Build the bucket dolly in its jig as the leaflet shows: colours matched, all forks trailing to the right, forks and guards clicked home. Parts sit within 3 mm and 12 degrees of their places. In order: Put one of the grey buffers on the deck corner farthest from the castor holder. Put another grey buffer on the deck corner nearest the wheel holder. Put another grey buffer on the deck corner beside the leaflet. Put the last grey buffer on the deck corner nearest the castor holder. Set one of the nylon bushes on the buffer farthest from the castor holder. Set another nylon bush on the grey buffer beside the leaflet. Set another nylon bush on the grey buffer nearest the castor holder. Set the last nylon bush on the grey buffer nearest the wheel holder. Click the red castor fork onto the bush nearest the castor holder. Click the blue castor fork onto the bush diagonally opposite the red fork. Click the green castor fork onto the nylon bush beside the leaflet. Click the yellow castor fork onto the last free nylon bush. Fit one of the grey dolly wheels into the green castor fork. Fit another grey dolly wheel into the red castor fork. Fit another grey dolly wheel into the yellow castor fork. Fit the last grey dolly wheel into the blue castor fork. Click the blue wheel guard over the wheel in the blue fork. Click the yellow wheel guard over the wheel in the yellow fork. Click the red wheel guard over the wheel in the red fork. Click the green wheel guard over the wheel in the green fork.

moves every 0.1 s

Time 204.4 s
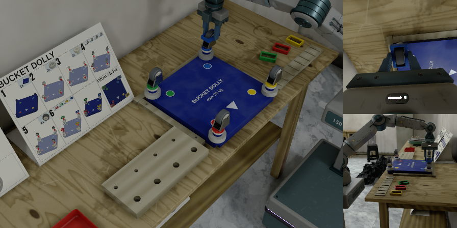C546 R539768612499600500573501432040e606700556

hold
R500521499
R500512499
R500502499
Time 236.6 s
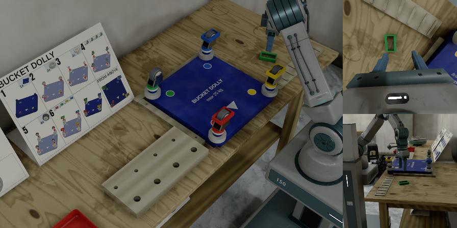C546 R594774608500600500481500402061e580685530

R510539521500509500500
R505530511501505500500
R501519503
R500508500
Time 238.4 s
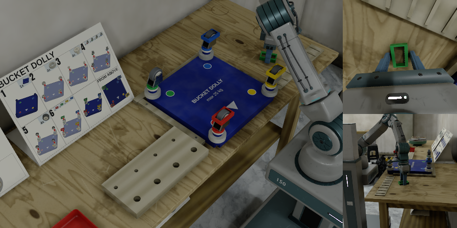C546 R598796616500600500470500404040e577696541

hold
hold
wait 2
R499485499
R497470498500499500500
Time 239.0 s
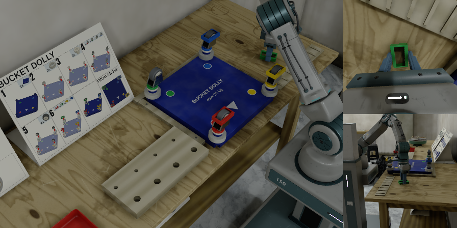C546 R598793616500600500470500404040e577695541

R489456495500496500500
R480454490499492500500
R470455485500488500500
R464461480500485500500
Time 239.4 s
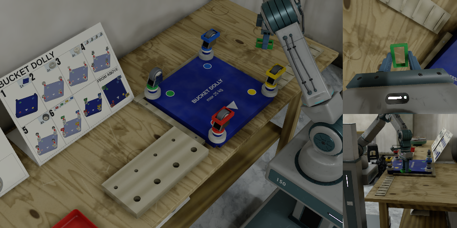C546 R589775612500600500482501402040e578687531

R458467477500485500500
R455473476499486500500
R453477476499486500500
R452480475499487500500
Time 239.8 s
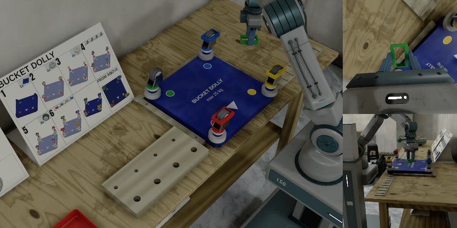C546 R574765603501600500500500400040e576681519

R451483474500487500500
R450485473500488500500
R450487474500488501500
R450489474500488501500
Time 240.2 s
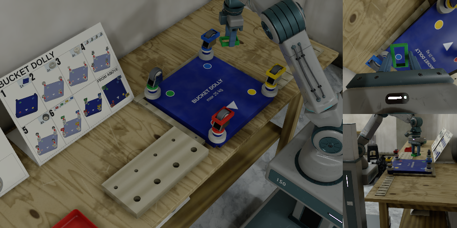C546 R551758592500600500519500402040e574678510

R450491473499488500500
R449492473500488500500
R449494473500488500500
R449495473500488500500
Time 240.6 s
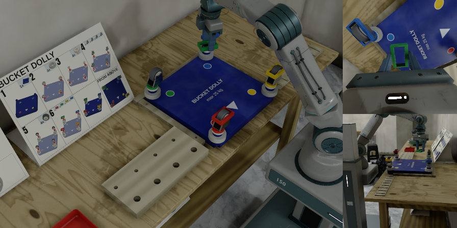C546 R531755581501600500536500407040e570679504

R449496473500488500500
R448498473500487500500
R448499473500487501500
R448500473499486501500
